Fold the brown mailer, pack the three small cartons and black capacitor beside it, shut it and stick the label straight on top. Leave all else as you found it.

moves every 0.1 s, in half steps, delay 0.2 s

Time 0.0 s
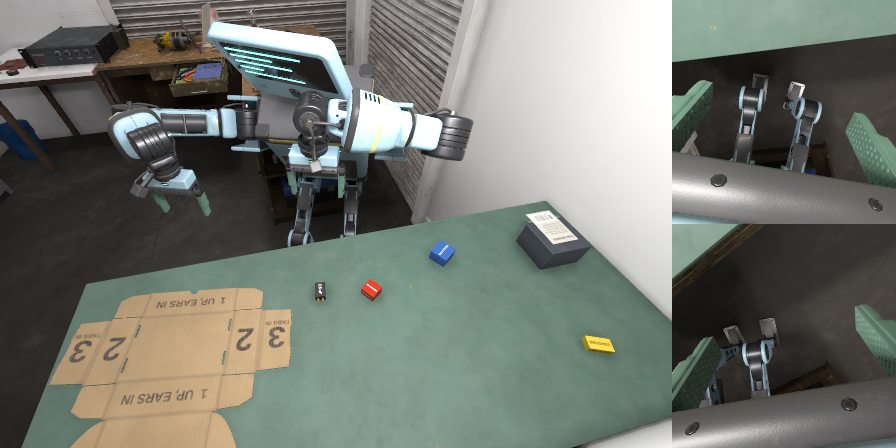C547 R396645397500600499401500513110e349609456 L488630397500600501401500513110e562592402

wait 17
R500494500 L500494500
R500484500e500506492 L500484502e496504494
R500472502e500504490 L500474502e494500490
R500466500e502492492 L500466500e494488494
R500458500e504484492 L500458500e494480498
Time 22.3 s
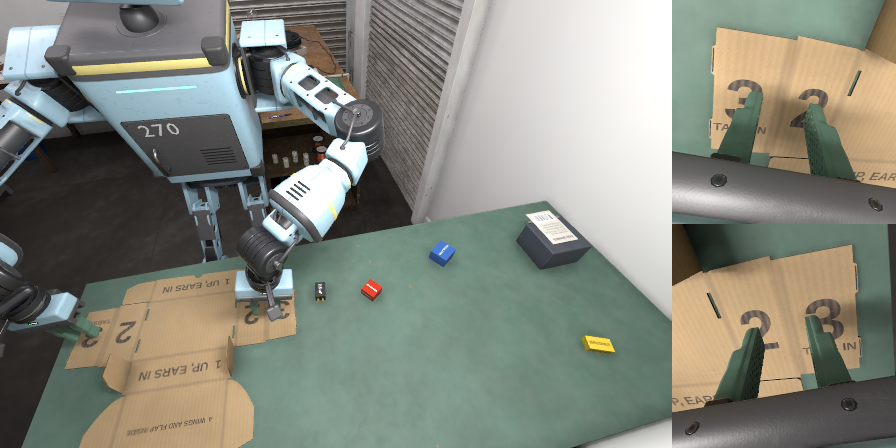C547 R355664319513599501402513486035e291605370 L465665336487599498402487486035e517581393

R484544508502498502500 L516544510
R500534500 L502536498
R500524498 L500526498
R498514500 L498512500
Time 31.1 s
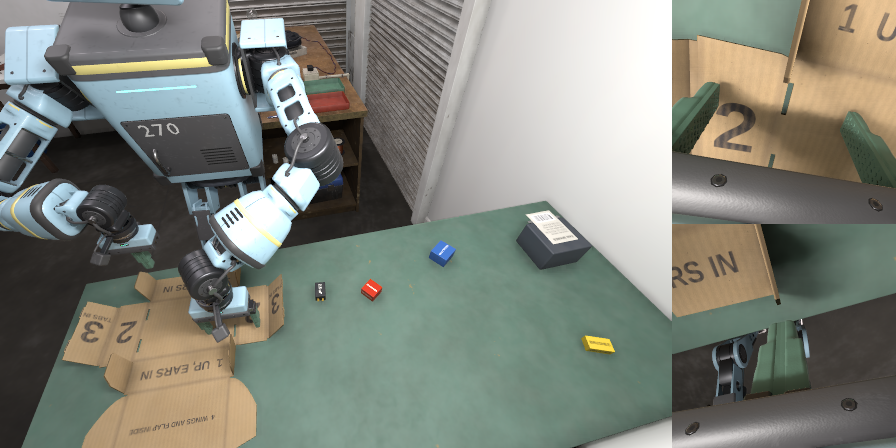C547 R375664365500600500401500485000e298612370 L439672326500600500401500484102e489586376

R504504476 L500536500
R504490478 L500526502
R502482480
R502476476
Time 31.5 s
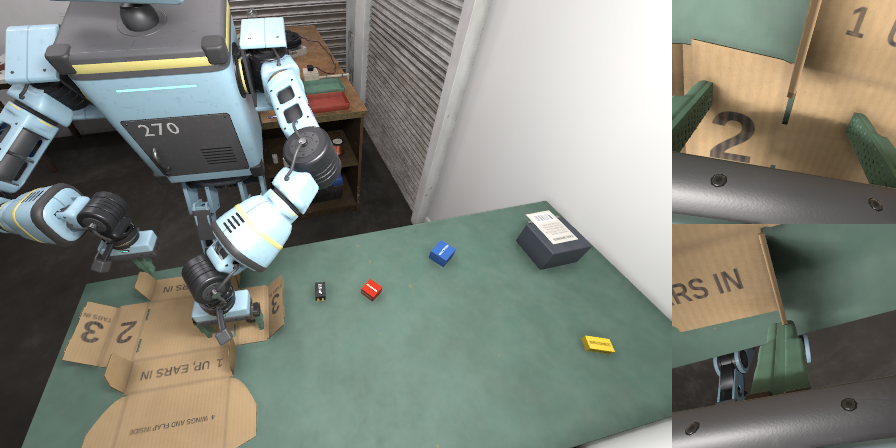C547 R376665362500600500401500484000e300612369 L439675326500600499401500484110e488588376

R504474472 L500526502
R507472464
R507472456
R507478452
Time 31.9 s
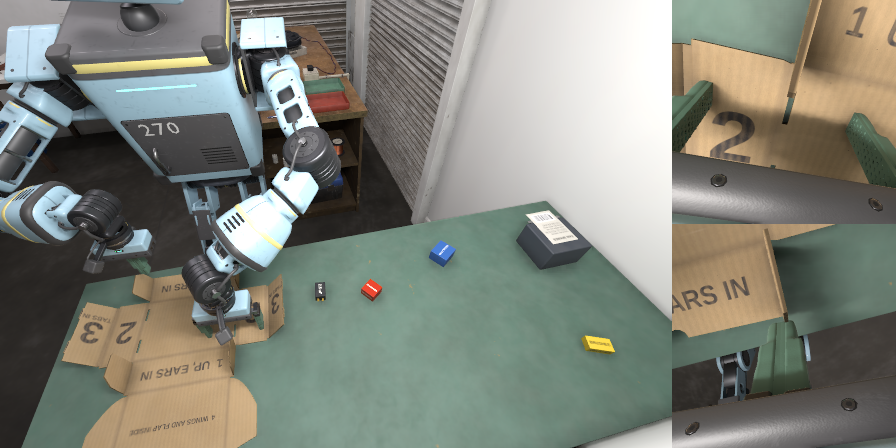C547 R376660357499600501401500484000e301609367 L439675326500600499401500484110e488588376

R509484450
R509490448
R507496448
R507502446
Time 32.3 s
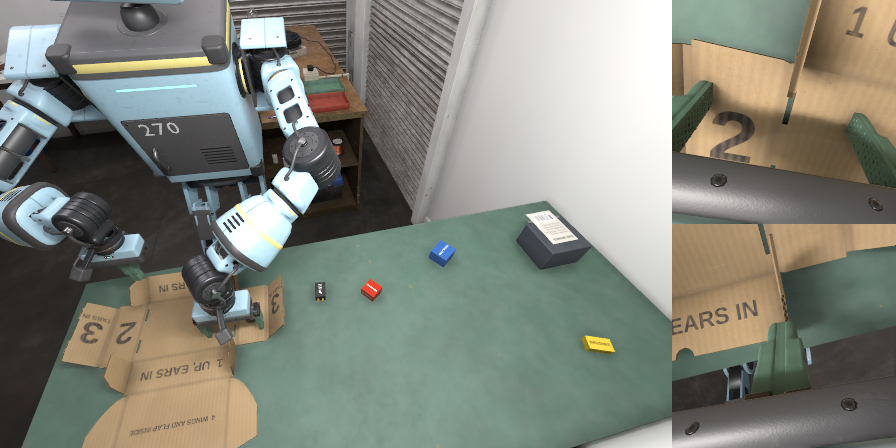C547 R378655349500600501401500484000e303607365 L439675326500600499401500483110e488588376

R507506446
R507510452
R507512456e514492490 L500526502498502500500
R507514460 L500526502486502498500
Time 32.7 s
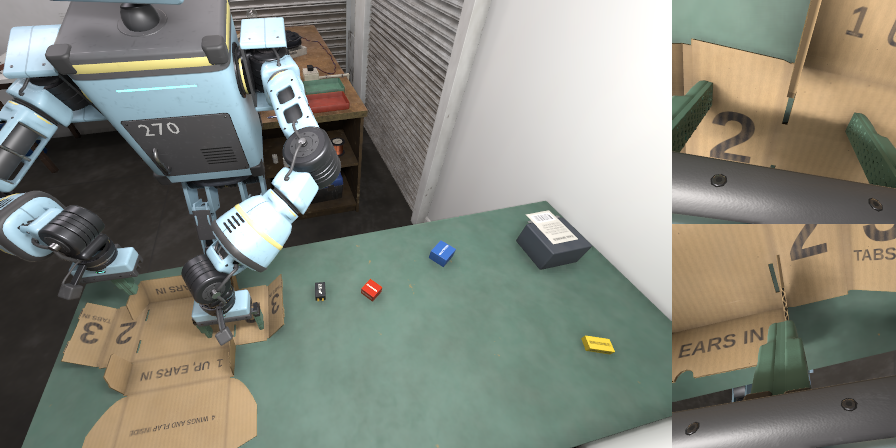C547 R379656339500600501401500484000e307606363 L439675326500600499401500483110e488588376

R505514466 L500524502472502496500
R504514474 L500524502464502493500e518492506
R502512478 L500524502464502493500e514496506
R500510486 L500524502466502493500e512506506
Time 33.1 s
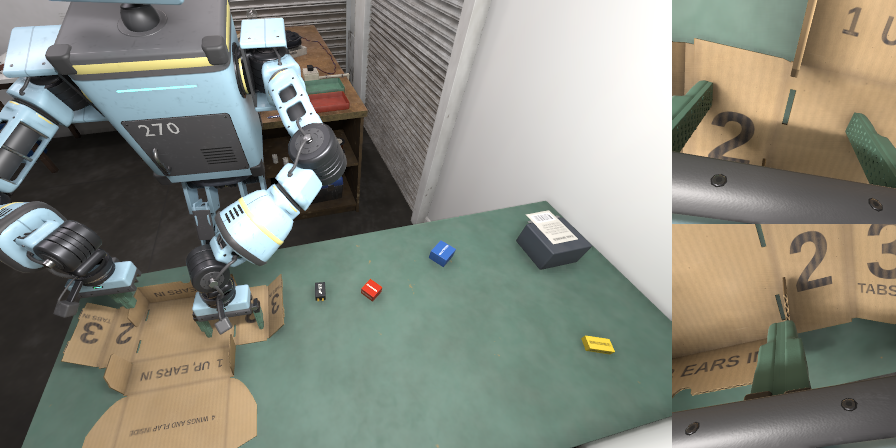C547 R380658332500600500401500484000e309605361 L439674326503598481401500483110e492585377

L500526504466502493500e508516506
L500526504466502493500e506524506
L500526504468502496500e504530508
L500526504472502496500e500534508
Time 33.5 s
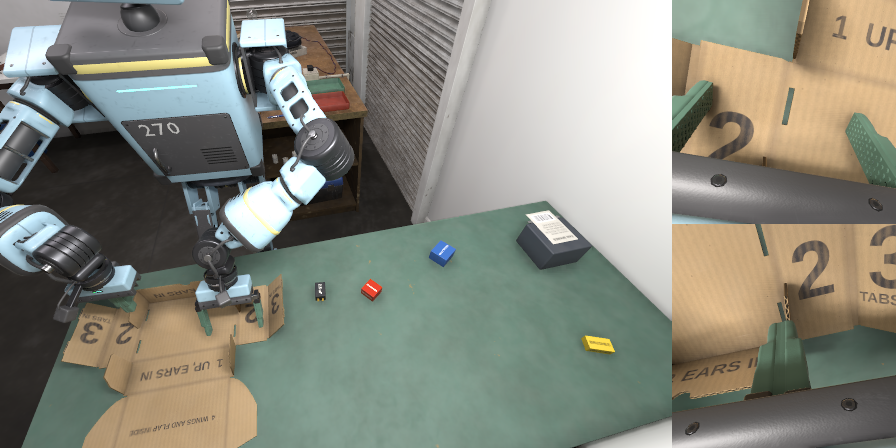C547 R381658332500600500401500484000e310605361 L439674327508588454401500483110e495586378

R500502490 L500528504478502496500e498532506
R502476474 L500528502490502498500
R507450456498500500500 L500530504496502500500
R513456432496498500500
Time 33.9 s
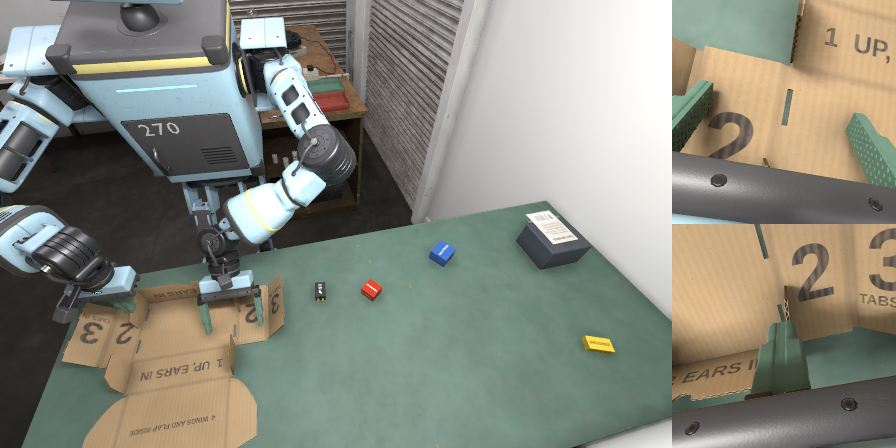C547 R381657329500600500401500485000e311604360 L439673327510580440401500483110e496589379

R515484414496498500500
R515498406496500500500
R516500402496500498500
R515500404494500498500
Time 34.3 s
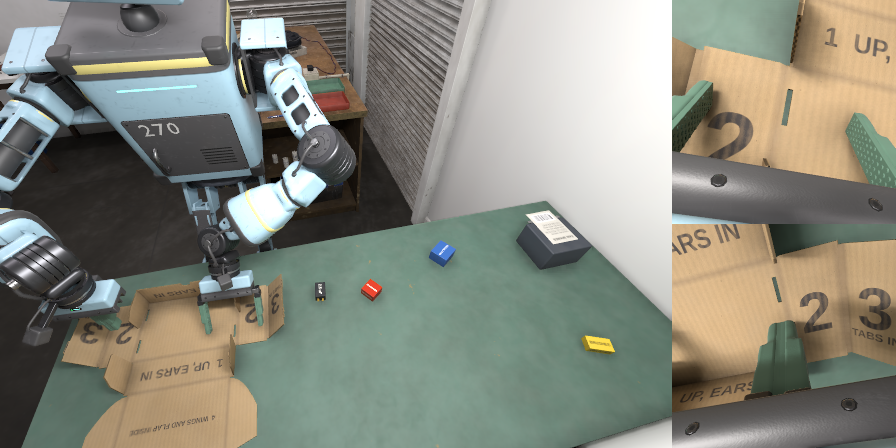C547 R383651312500600498401499484000e319599356 L439673327510580441401500483110e496589379

R515502406
R515512416496500500500
R515522428496500500500
R509538446496500500500
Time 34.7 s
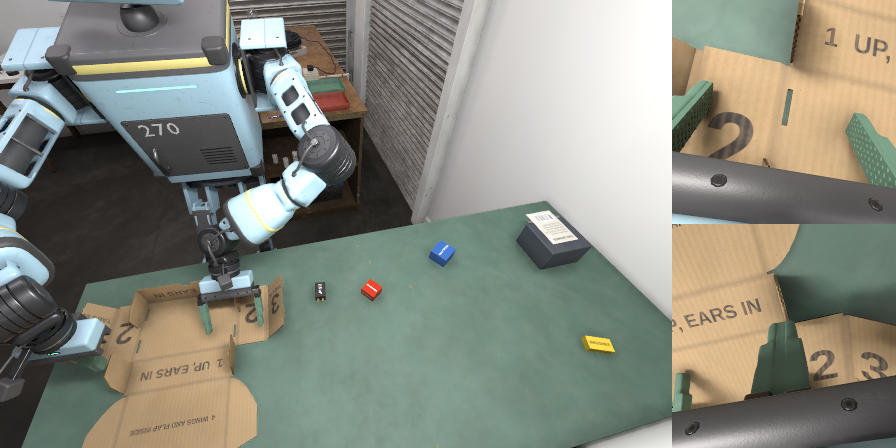C547 R386652293501600495401500484000e335595354 L439673327510580441401500483110e496589379

R504564474496500500500
R500576494
R500548500
hold
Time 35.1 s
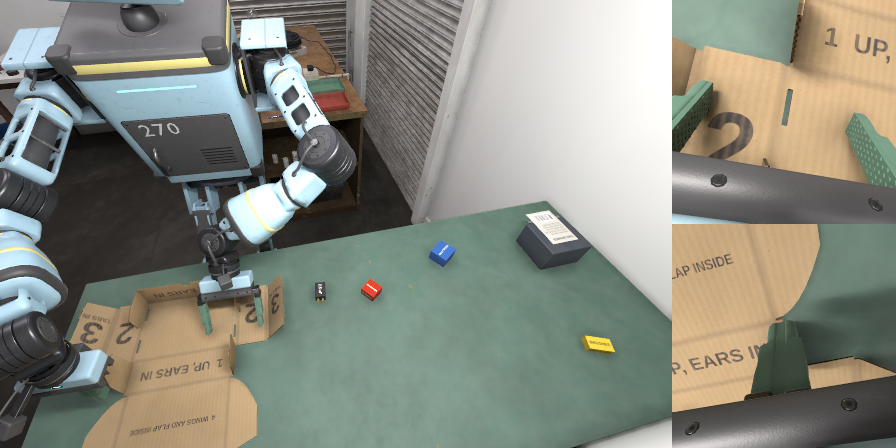C547 R387663287501600494401500484000e347597355 L439673327510580441401500483110e496589379

hold
hold
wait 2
R500504496
hold
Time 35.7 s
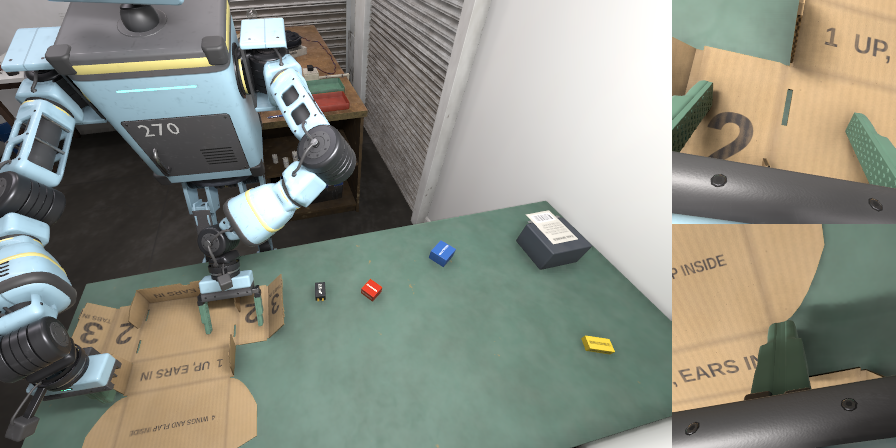C547 R387665287501600493401499484000e348598356 L439673327510580441401500483110e496589379

hold
R500502496
hold
R500502498
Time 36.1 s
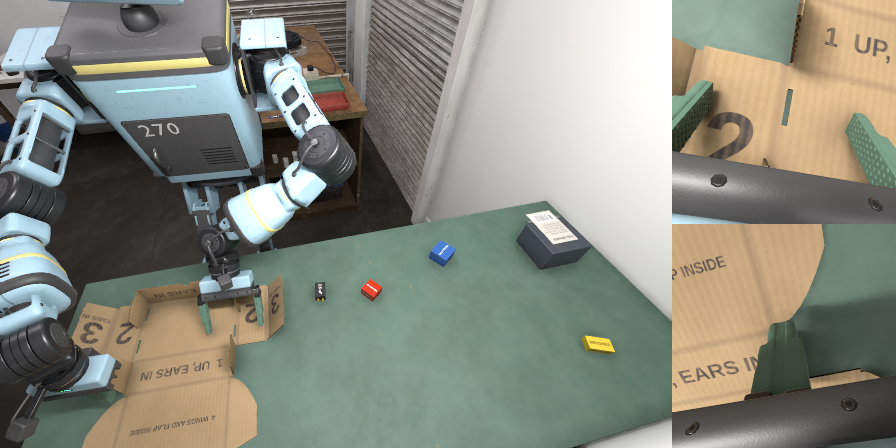C547 R387665287501600493401500484000e348598356 L439673327510580441401500483110e496589379

R500506510506500500500 L500534504
R498510522514500502500 L500538504
R498500522512500502500 L500540504
R498490522e464500493
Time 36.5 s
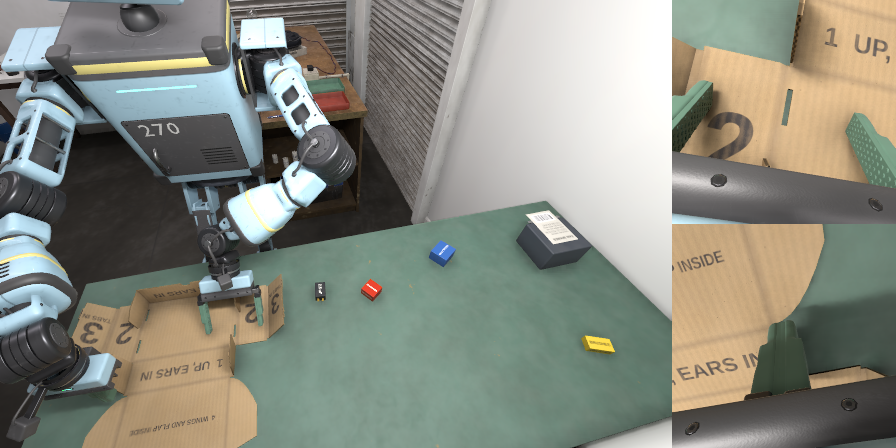C547 R387665289500600497401500484000e349598356 L439673327510580440401500484110e496589379

R494482522
R496478526
R496480530
R495482536
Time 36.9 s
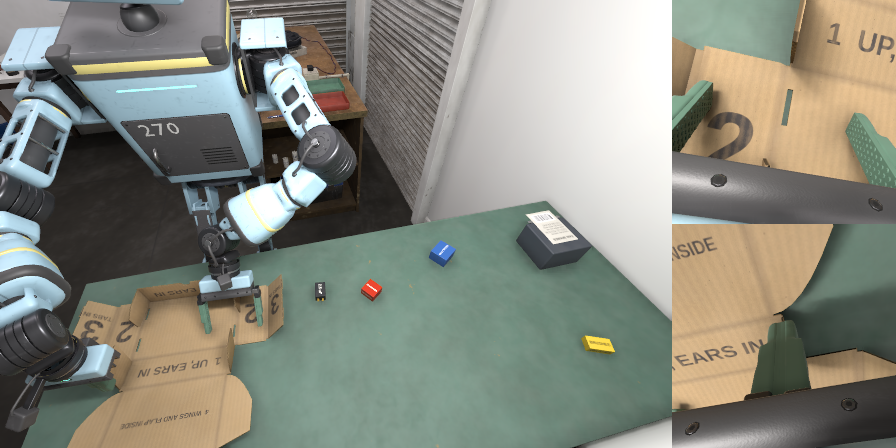C547 R387661293500600498401500484000e340597355 L439673327509580440401500485110e496589379

R493486542
R491490544
R491496546
R491502548
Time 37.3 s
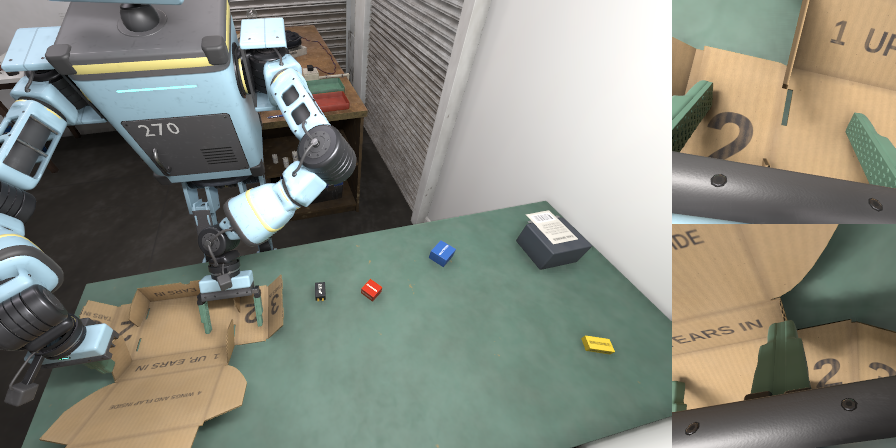C547 R385656301500600498401500484000e330598355 L439673327509580440401500485110e496589379

R491506546
R491508546e464508507
R493510544
R493512538
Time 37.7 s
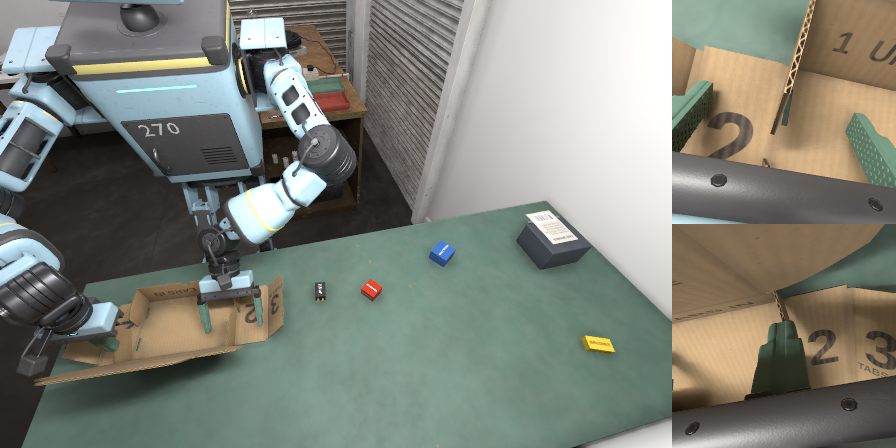C547 R384655311500600499401500484000e322601356 L439673327509580440401500485110e496589379

R496516532
R496516528 L502538504496498500460
R496516522 L504526504496498500460
R498514514 L504510504498498500460
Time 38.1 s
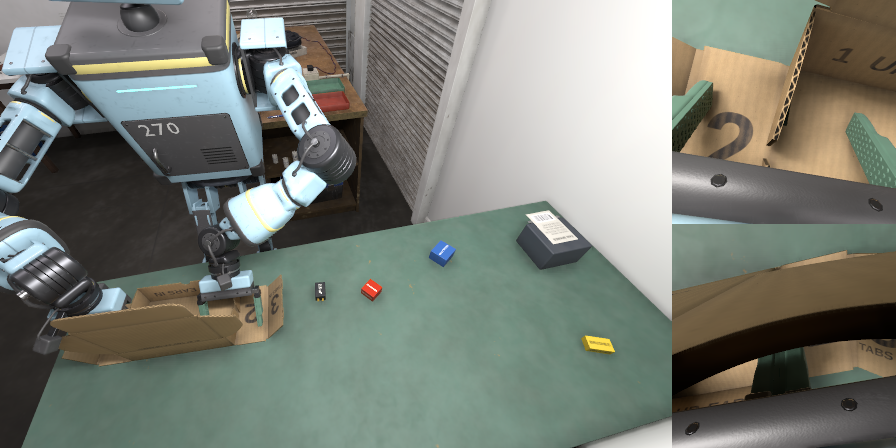C547 R383658319500600499401500484000e317603358 L439673327509579440401500485109e496589379

R498512508 L500504502496500500460
L500504502494500500460
L500504502496498500460
L500506502498500500460
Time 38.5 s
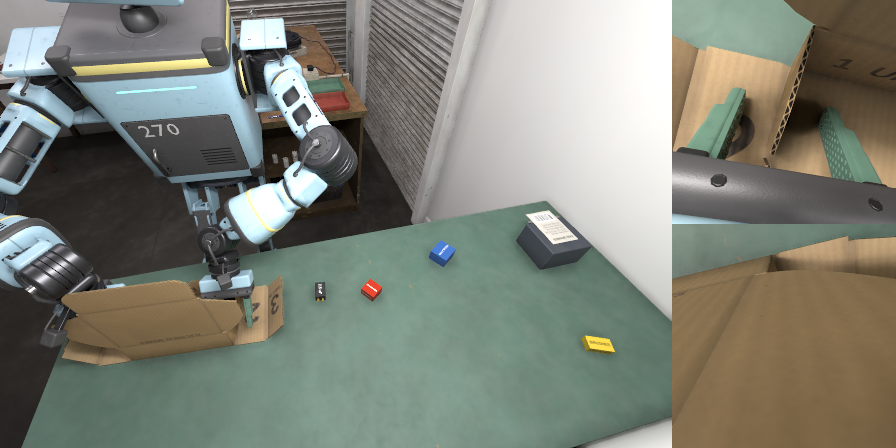C547 R382659320500600499401500484000e315604359 L439673327510580440401500485047e496589379

L500508500498500500467
hold
L502510502
R498506502
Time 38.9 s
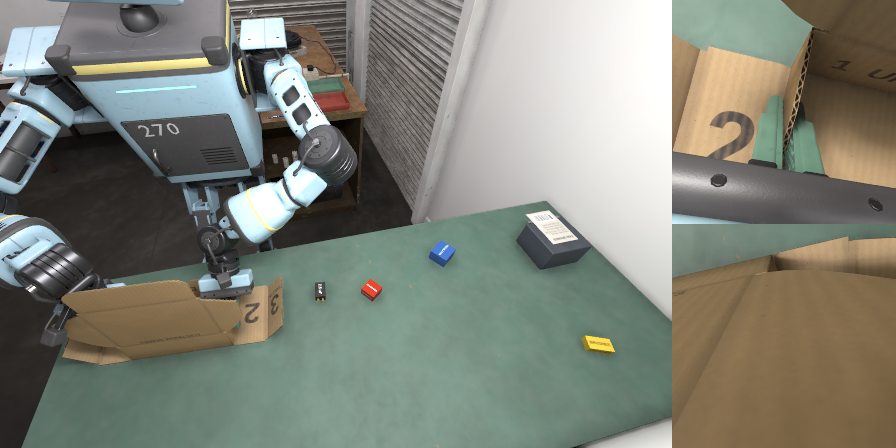C547 R382659321500600499401500484000e315604359 L439672327510580440401500484002e496589380

R478484510504500490500 L504518502
R450454517506500476500 L504526502e494514500
R420456507507500464500 L504528502e494514500
R402484494509500460500
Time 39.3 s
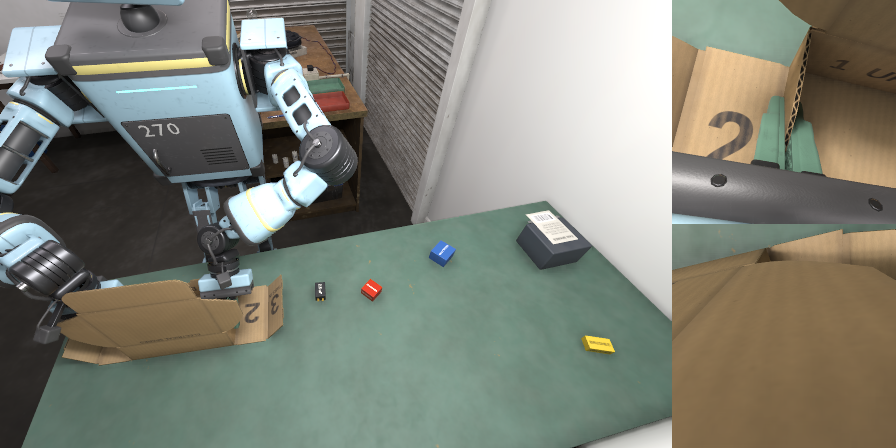C547 R377654323508600501402508484000e306603362 L439672327510580440401500484002e496588379

R394504484509500458500
R392508480509500458500
R396516482509502456500e425498563
R404528483509502456500
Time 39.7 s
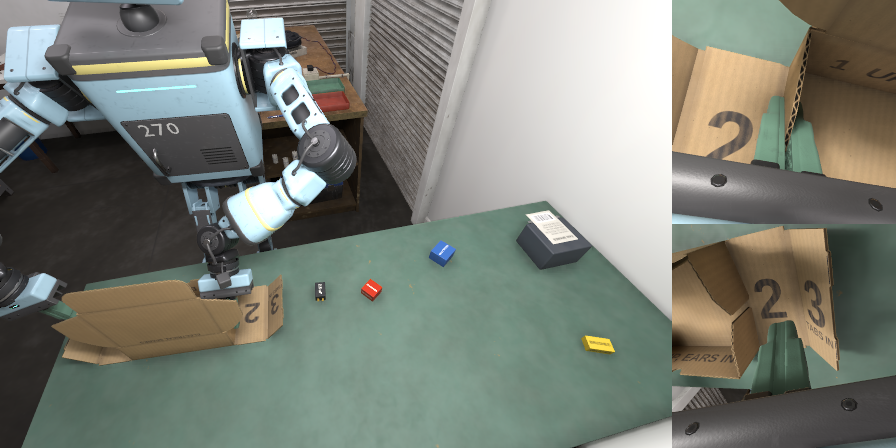C547 R354652321538592506409539485000e283603376 L439672327510580440401500484002e496588379

R442554489507500460500
R490582498505500466500
R512568500502500480500
R508530498
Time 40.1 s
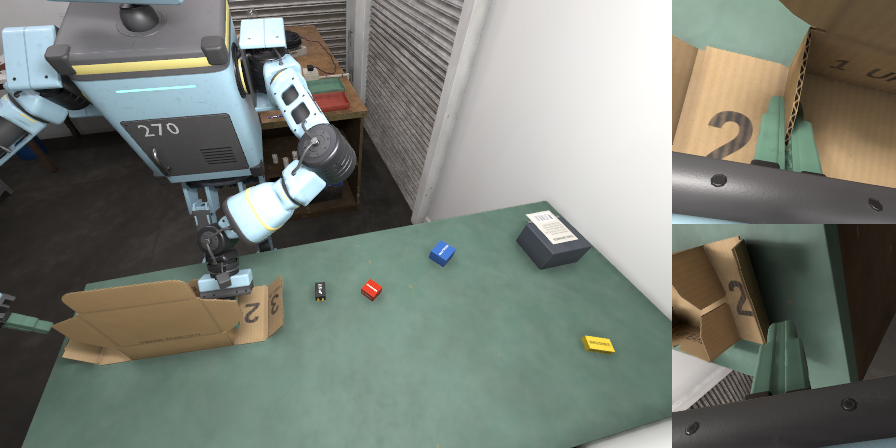C547 R342663319564576510425565488000e278609384 L439673327510580440401500484002e496588379

hold
hold
R530514506 L504528502496500504500
R558524513502502500500 L504528502496500510500
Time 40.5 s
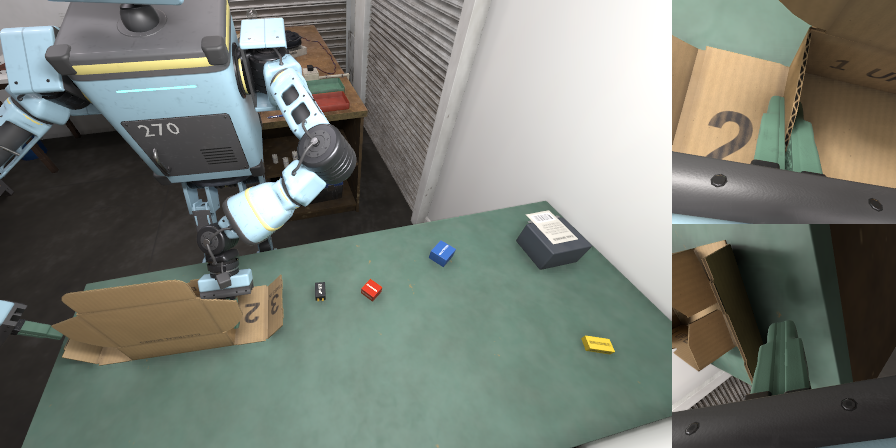C547 R342666319566574510427567488000e279611384 L439673327510580440401500484002e496588379

R572526517 L504528502496500512500
R568520513 L504528502496500512500
R556514509
R542504505e510502492
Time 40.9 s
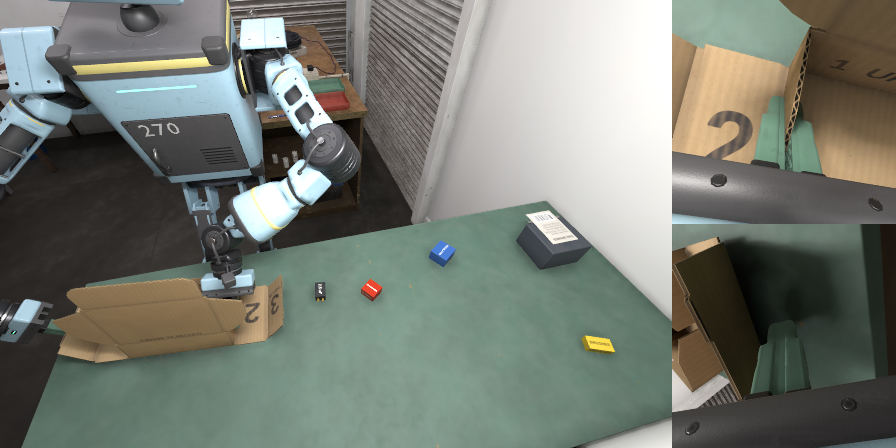C547 R356671323566574510426567489000e283615383 L439672327504579439402492484002e499589381

R532490502500500498500 L502528500498500496500
R526478500500500496540 L502528500498500490500
R526468500500500494540 L502528500498500488500
R536460503502500488540 L502528500500500486500
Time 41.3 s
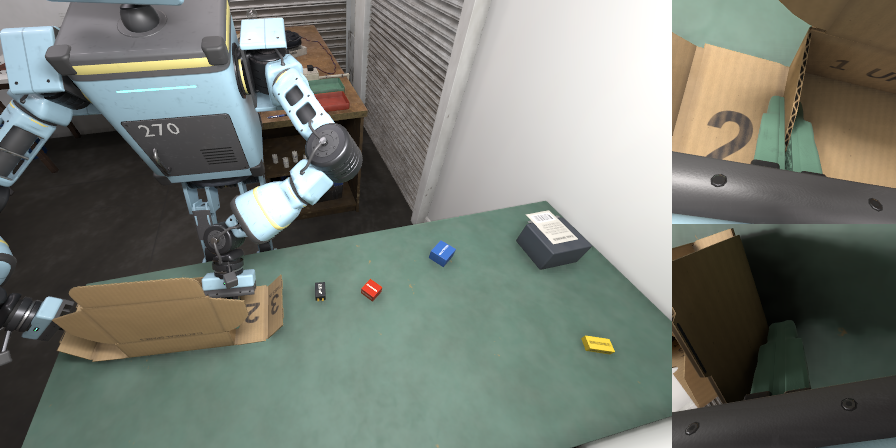C547 R362669324566574510427567489000e285615382 L439672327504579439401493484002e499589381

R544460505502500482540 L502530502500500488500
R532466502502500482533
R520468500502500484500 L504532504500502496500
R520470500502500486500
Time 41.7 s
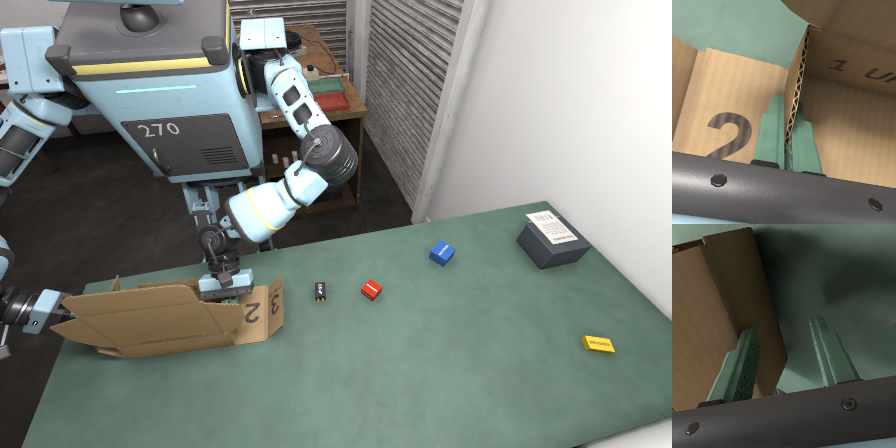C547 R368661325573567511434574490056e285615382 L439672327508579439401497484002e497589380

R532482502502500494500
R546488503500500506500
R554496505498500520500
R552502503494502532483
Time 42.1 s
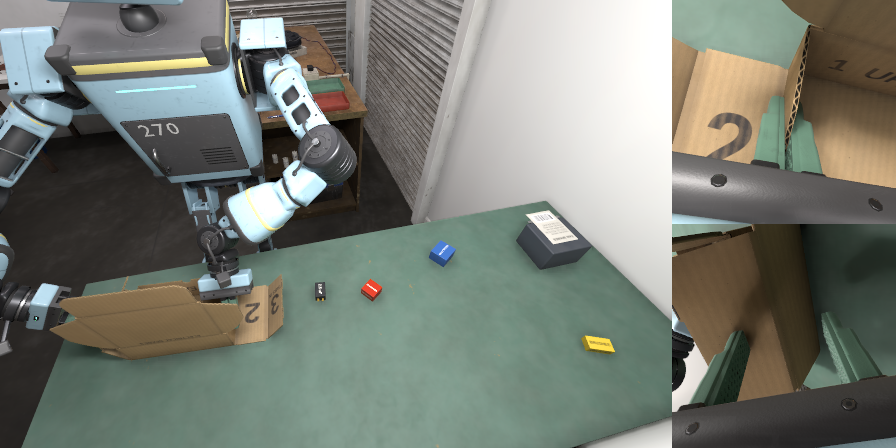C547 R375656326576564511436577490060e287616380 L439672327510579439401500484002e496589380

R538510499483508542500
R522516492473514546500
R512520490467516546500
R506520488463516545500
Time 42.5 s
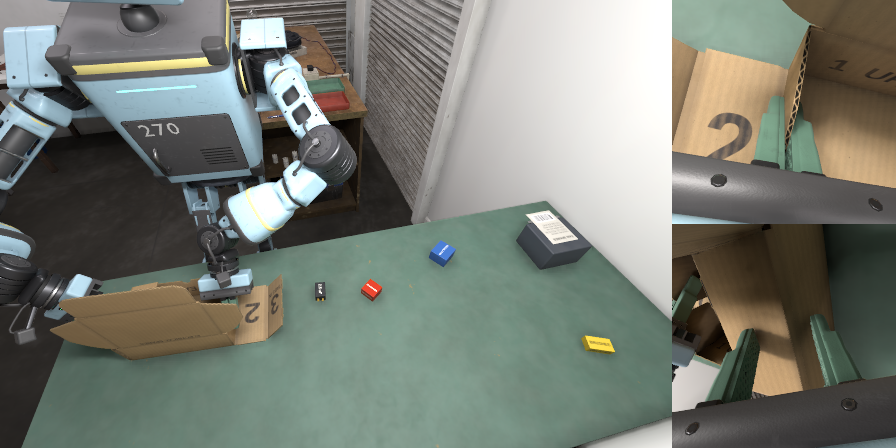C547 R383658326555584498417554487044e292612373 L439672327510579439401500484002e496589379

R504522486459514543500
R504522484459510539500e540502479
R502524484459508535500
R502522484460506529500
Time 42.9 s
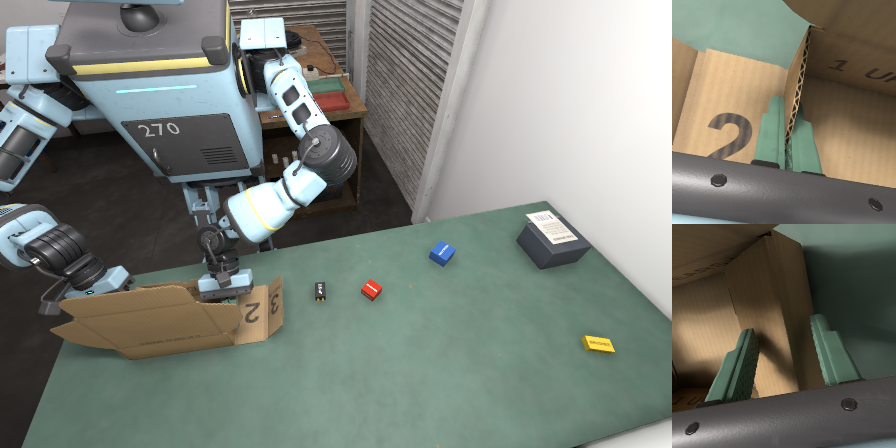C547 R384662325525592468403521485044e299611369 L439672327510579439401500484002e496589380

R502524486464504521500
R500522488470502512491
R496522490482500506500
R490522492494500504490
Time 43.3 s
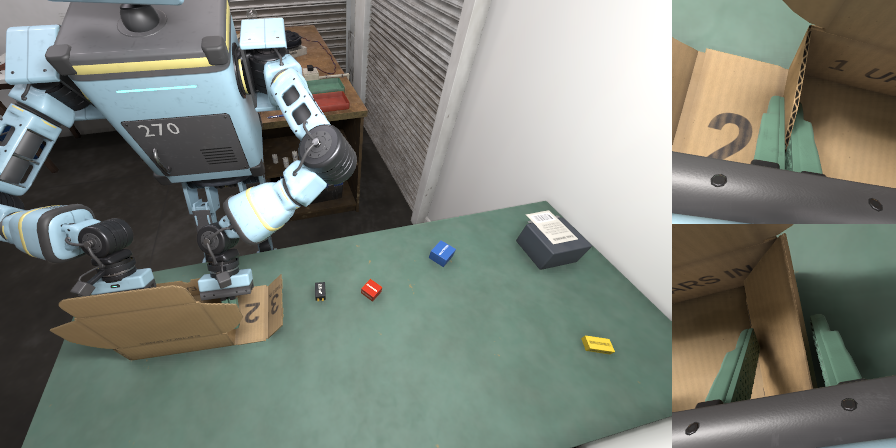C547 R385666323509582444401501486036e305615368 L439672327510579439401500484002e496589380

R490524494
R488528494502500500490
R486532494502500500491
R486536494
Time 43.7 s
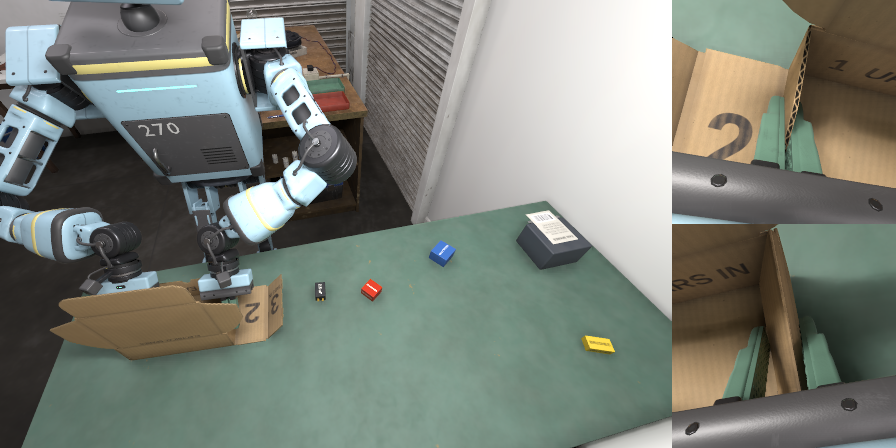C547 R384668322509580441401500485022e304616370 L439672327510579439401500484002e496589380

R488536496
R486532496504502502491
R486532494504500502489
hold
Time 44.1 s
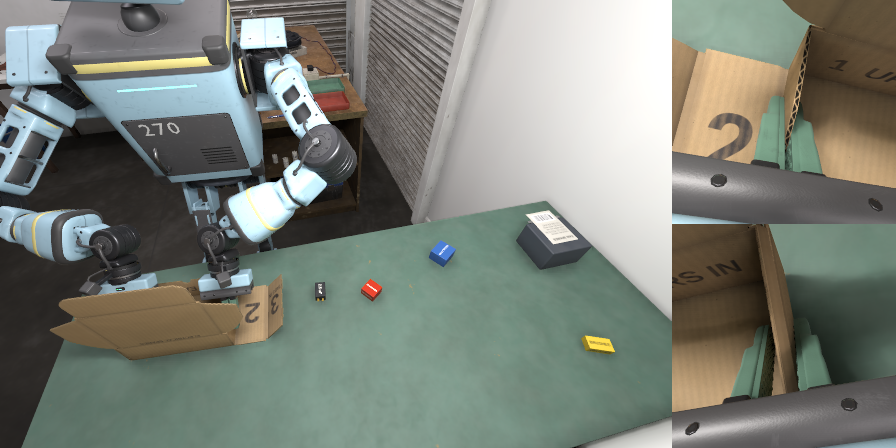C547 R383670322508580441401500486013e303617370 L439672327510579439401500484002e496589379

R490532496
hold
R490536496500500502496e498504504
R492542496
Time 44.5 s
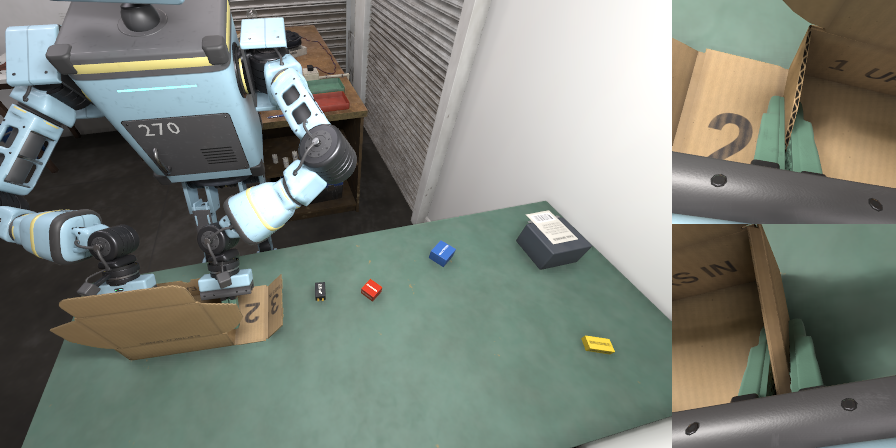C547 R382670322509581442401500486010e303617370 L439672327510579439401500484002e496589380

R492546496
R492550496500500502506
R492552496
R492546494
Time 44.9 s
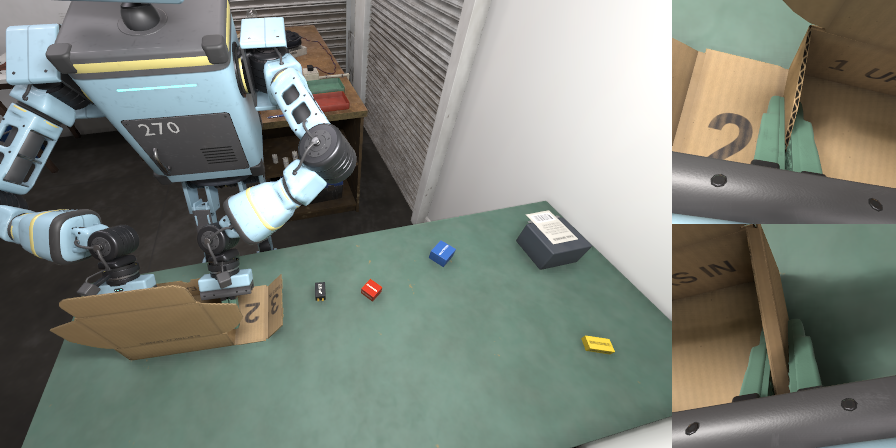C547 R382671322509581442401500486015e303616370 L439672327510579439401500484002e496589380

hold
R492542492
R492542492
hold
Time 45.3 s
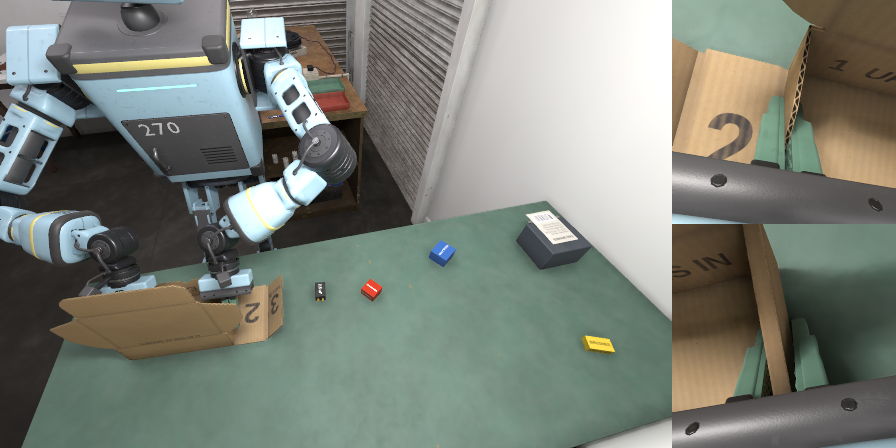C547 R382672322509583445401500485015e303616370 L439672327510579439401500484002e496589380

hold
R492534492
R492526492
R492518492
R492512492492500500485
R492512492
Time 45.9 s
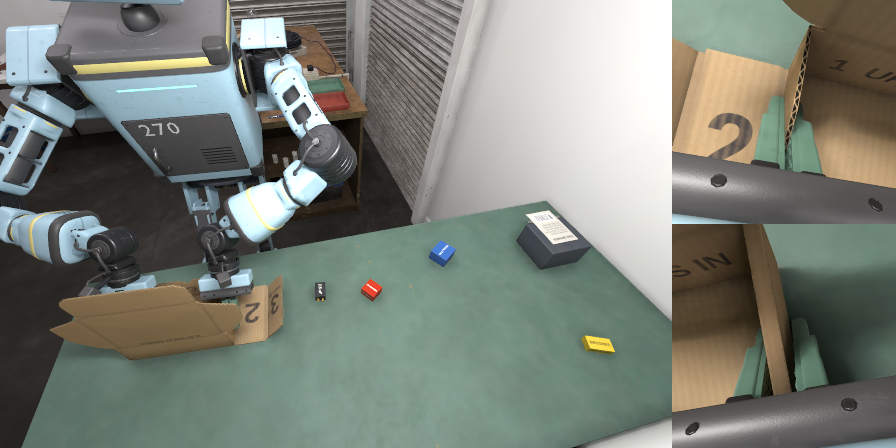C547 R382671322508583444401500485015e303616370 L439672327510579439401500484002e496589380

hold
hold
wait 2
R494518492
R494526492
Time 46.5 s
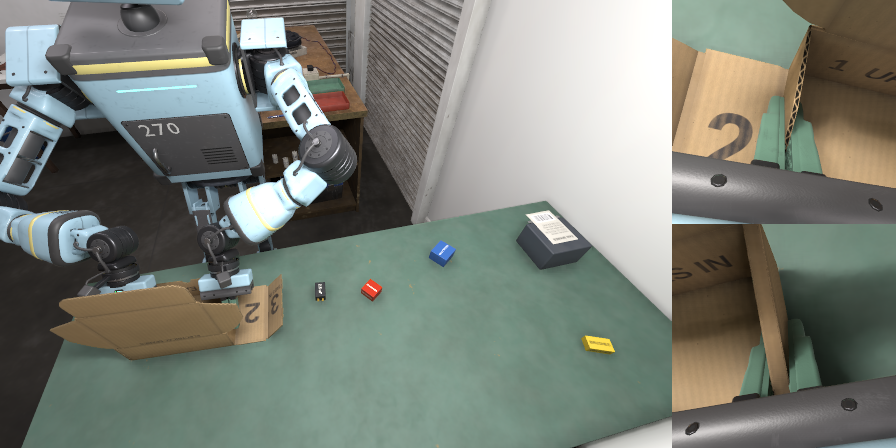C547 R382671322508582444401500486009e303616370 L439672327510579439401500484002e496589380

R494534492
R492540492
R492546492494500500510
R492548492494500500506
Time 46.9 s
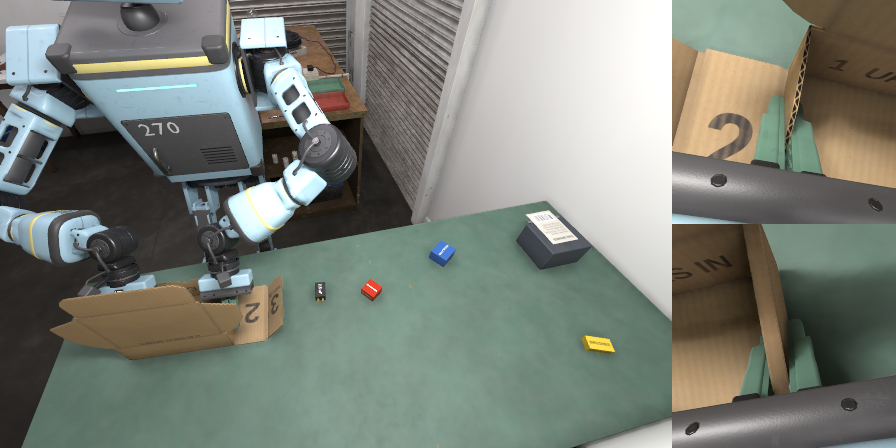C547 R382671322508582444401500486009e303616370 L439672327510579439401500484002e496589380

hold
R492544492
hold
R492544492
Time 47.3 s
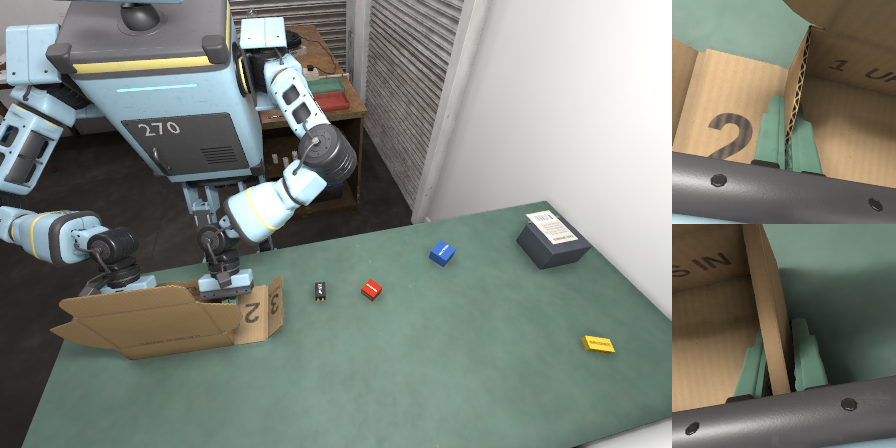C547 R382672322509583445401501486015e303617370 L439672327510579439401500484002e496589380

hold
hold
hold
R492536492 L500516504500502500523e498502498
R492528492 L496502502
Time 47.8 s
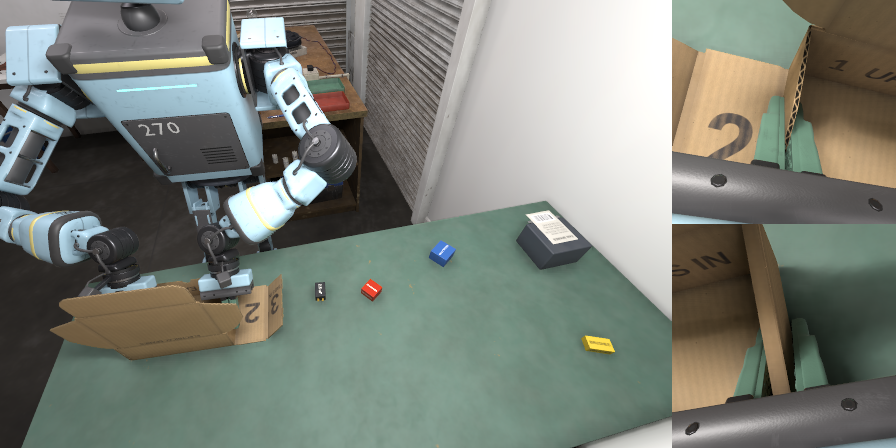C547 R382672322509583445401501486015e303617370 L439672327510579439401500484002e496589380

R494520492 L496498502
R494514492490500500493 L498490500500500500500
R494512492 L500456506510500502500
Re498498504 L502422514524500504500e522428504
